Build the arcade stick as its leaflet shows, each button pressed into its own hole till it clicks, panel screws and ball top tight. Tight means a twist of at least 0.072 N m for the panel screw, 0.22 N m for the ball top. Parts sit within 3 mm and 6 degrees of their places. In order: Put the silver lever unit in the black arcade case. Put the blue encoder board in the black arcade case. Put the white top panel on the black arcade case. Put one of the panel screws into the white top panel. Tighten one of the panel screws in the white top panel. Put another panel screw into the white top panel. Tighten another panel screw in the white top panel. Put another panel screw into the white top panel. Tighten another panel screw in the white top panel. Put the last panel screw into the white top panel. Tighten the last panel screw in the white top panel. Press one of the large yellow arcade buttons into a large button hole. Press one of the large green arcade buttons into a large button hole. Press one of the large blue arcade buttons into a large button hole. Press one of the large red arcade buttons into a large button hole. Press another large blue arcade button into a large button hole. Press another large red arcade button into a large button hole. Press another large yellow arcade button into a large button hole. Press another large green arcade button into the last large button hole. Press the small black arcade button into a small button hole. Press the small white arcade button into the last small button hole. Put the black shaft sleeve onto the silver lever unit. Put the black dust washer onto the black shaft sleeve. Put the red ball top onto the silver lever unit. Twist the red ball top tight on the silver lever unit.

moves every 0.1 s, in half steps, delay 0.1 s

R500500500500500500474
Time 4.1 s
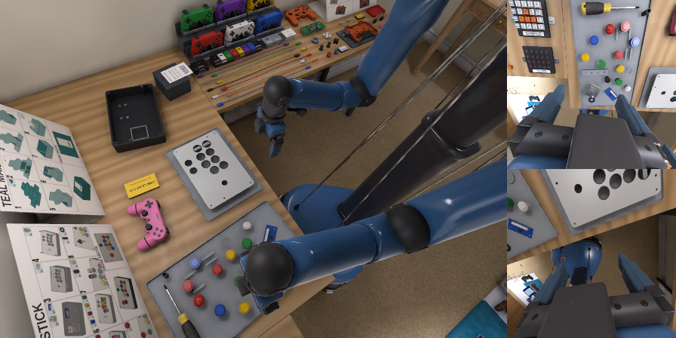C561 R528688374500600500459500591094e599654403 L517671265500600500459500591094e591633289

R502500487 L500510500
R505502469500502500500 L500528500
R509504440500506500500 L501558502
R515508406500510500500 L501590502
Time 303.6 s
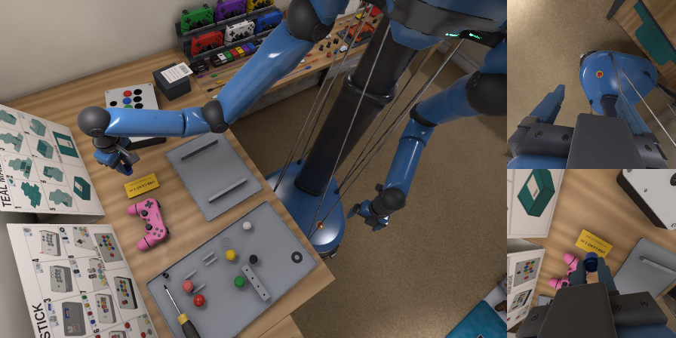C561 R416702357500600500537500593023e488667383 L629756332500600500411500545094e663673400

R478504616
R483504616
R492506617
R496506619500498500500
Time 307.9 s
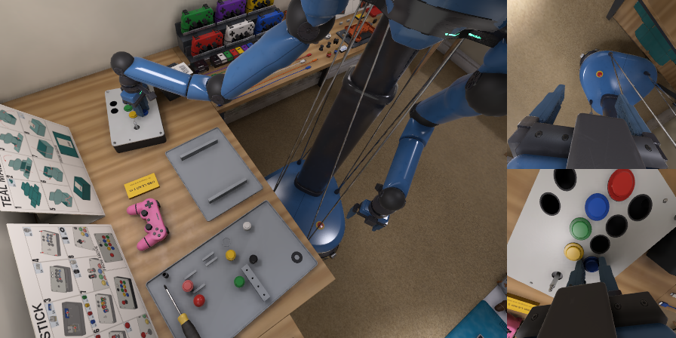C561 R412723427500600500536500593030e490671413 L629756332500600500411500545094e663673400

R503486500
R502470496
R511458467
R524458435
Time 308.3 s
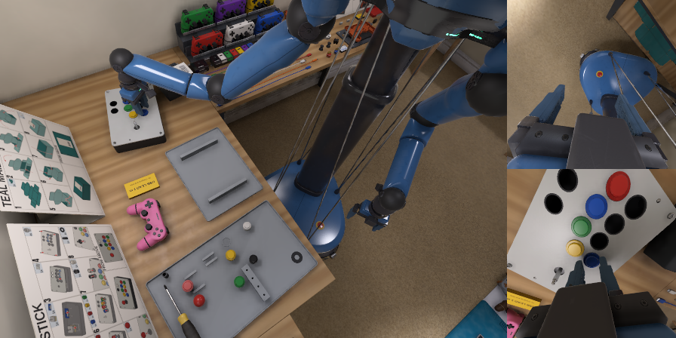C561 R412719427500600500536500593030e490671413 L629756332500600500411500545094e663673400

R533476406
R538492387
R537500380
R533502378
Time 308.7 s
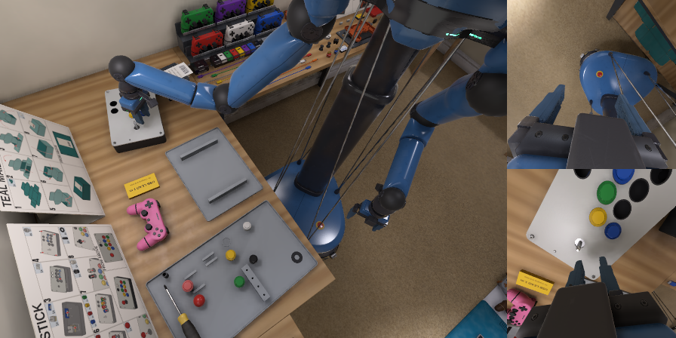C561 R419713408500600500536500593030e496675405 L629756332500600500411500545094e663673400

R529502376499502498500
R524500377
R527500377
R533500378
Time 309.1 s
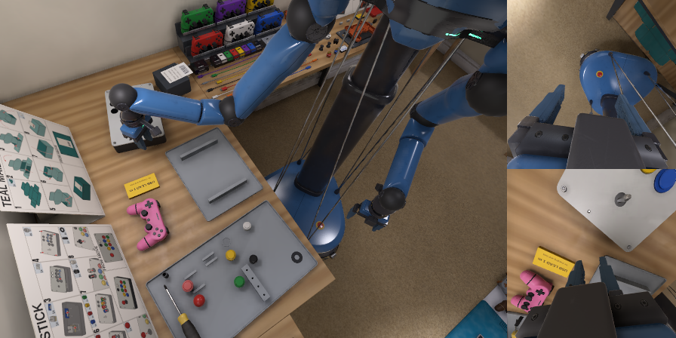C561 R425713381500600501537499593030e500678395 L629756332500600500411500545094e663673400

R538500381
R544500384
R551500386498502501500
R555500388
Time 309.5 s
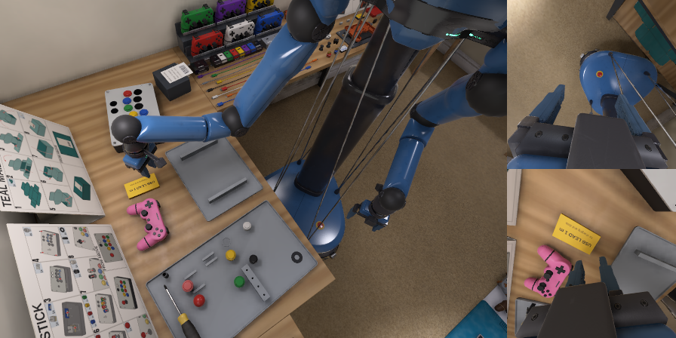C561 R434713354500600501537499593030e503678385 L629756332500600500411500545094e663673400

R559500390
R562498390
R562498390
R558500388
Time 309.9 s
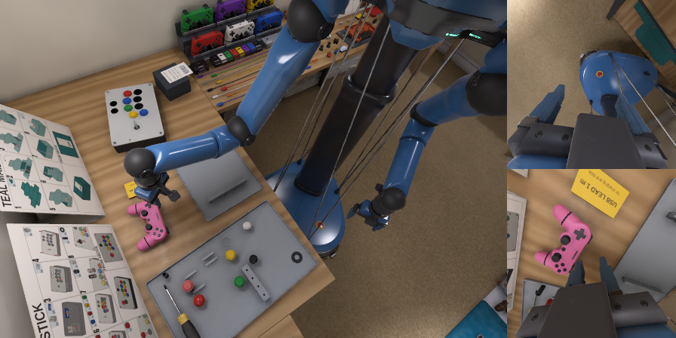C561 R447713330500600501537500593030e508677376 L629756332500600500411500545094e663673400

R551500386
R545500383499502498500
R542498383
R542498383
